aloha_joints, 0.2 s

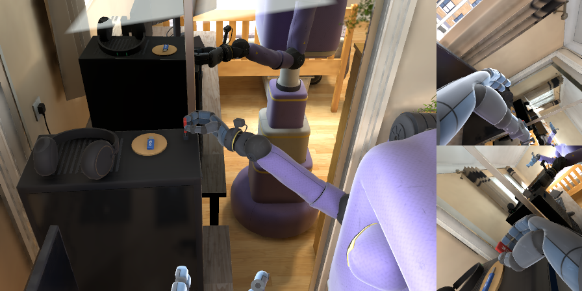R joints 5 15 31 106 -3 -28 104, 488 -570 1351, 100 5 1, 5 -100 -1, 15, tips 17 23 106, 26 53 106, 7 53 106. L joints 32 21 -15 127 66 -55 91, 425 64 1542, -11 -99 13, -98 12 13, 83, tips 17 11 104, 26 -92 107, 7 -92 107. Torso joints 670. Camera 444 391 2008, -3 -80 -61, -100 3 1
[0.563, 0.370, -0.258, 2.212, 1.160, -0.960, 1.587, 1.00, 0.017, 0.011, 0.104, 0.026, -0.092, 0.107, 0.007, -0.092, 0.107, 0.081, 0.261, 0.544, 1.849, -0.057, -0.488, 1.815, 0.18, 0.017, 0.023, 0.106, 0.026, 0.053, 0.106, 0.007, 0.053, 0.106, 0.670]

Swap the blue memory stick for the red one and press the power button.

[0.563, 0.370, -0.258, 2.212, 1.160, -0.960, 1.587, 1.00, 0.017, 0.011, 0.104, 0.026, -0.092, 0.107, 0.007, -0.092, 0.107, 0.077, 0.254, 0.546, 1.843, -0.060, -0.476, 1.813, 0.00, 0.017, 0.026, 0.105, 0.026, 0.050, 0.105, 0.007, 0.051, 0.105, 0.670]
